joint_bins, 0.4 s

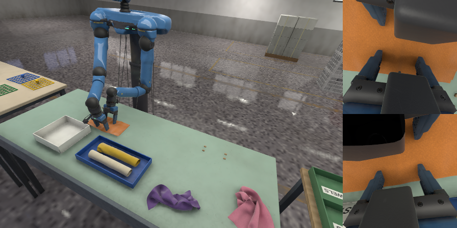R joints -35 47 38 5 -93 -147, 539 125 17, -17 0 -99, -2 100 0, 77. L joints -16 -3 112 -4 -94 16, 459 122 17, 28 0 -96, 2 -100 1, 76. Torso joints 660. Base. Camera 1186 912 824, -75 -31 -58, -43 90 8

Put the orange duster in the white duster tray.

128 131 119 128 133 127 205 128 128 126 128 130 128 207 128 128 128 128
